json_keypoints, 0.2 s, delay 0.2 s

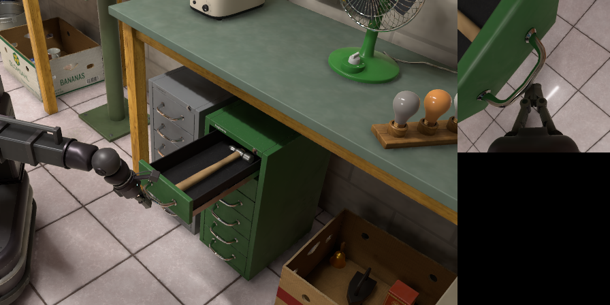R 337 655 21, 1 52 -86, 96 -25 -14, 0. Camera 1337 594 1005, -75 22 -62, 22 97 7
{"arm": {"points": [335.7, 593.3, 123.8, 327.1, 657.9, 22.6, 346.3, 653.0, 19.8]}}

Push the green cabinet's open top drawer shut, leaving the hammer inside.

{"arm": {"points": [294.8, 658.4, 124.3, 286.0, 724.4, 23.9, 305.2, 719.5, 21.0]}}
